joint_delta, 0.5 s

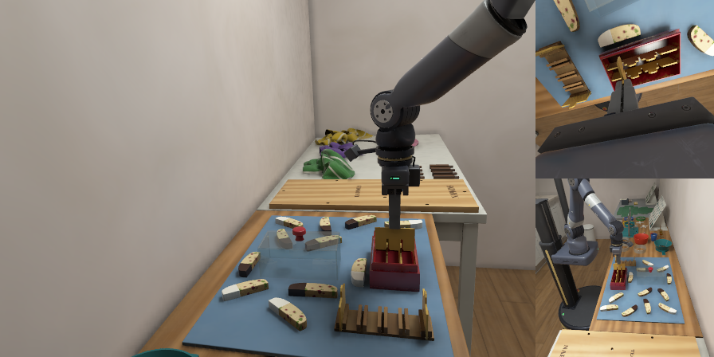R joints 28 32 96 0 53 146, 427 -195 135, 0 0 -100, 10 -100 0, 2. Torso joints 505. Base. Camera 360 604 463, 37 -89 -27, -93 -36 -8

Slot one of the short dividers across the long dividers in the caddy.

R498538513500449497498 B500500500
